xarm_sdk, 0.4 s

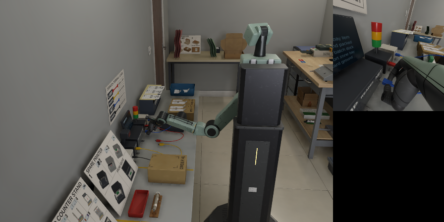R 270 718 31, -1 48 -88, 99 12 5, 3, tips 24 39 129, 24 69 130, 8 55 75, -14 52 67. Base. Camera -1630 283 1059, 91 14 -40, 14 -99 -3
arm.set_servo_cartesian([270.0, 718.0, 31.1, 176.9, -28.4, 98.1])
arm.set_gripper_position(25)
arm.move_thumb(24.1, 39.2, 128.8)
arm.move_index(24.4, 68.8, 130.5)
arm.move_middle(8.1, 54.6, 75.3)
arm.move_ring(-13.6, 52.0, 66.8)
base.move(0.0, 0.0, 0.0)

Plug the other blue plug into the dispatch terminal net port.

arm.set_servo_cartesian([269.8, 717.9, 30.9, 176.9, -28.5, 98.0])
arm.set_gripper_position(0)
arm.move_thumb(25.1, 48.3, 124.8)
arm.move_index(26.3, 59.8, 125.4)
arm.move_middle(8.1, 54.6, 75.4)
arm.move_ring(-13.6, 52.0, 67.5)
